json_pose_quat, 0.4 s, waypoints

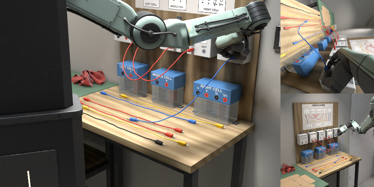R 232 -739 269, 41 -58 -70, 82 57 0, 0, tips 24 43 128, 25 69 131, 8 54 76, -14 52 67. Base. Camera -955 -41 592, 91 -26 -33, -27 -96 0
{"arm": {"position": [0.232, -0.739, 0.269], "rotation": [0.341, 0.427, 0.819, -0.176], "gripper": 0.000, "thumb": [0.024, 0.043, 0.128], "index": [0.025, 0.069, 0.131], "middle": [0.008, 0.054, 0.076], "ring": [-0.014, 0.052, 0.067]}, "base": [0.000, 0.000, 0.000]}

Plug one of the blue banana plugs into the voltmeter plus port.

{"arm": {"position": [0.229, -0.733, 0.266], "rotation": [0.316, 0.437, 0.825, -0.167], "gripper": 0.001, "thumb": [0.024, 0.042, 0.128], "middle": [0.008, 0.054, 0.075], "ring": [-0.014, 0.052, 0.068]}, "base": [0.000, 0.000, 0.001]}
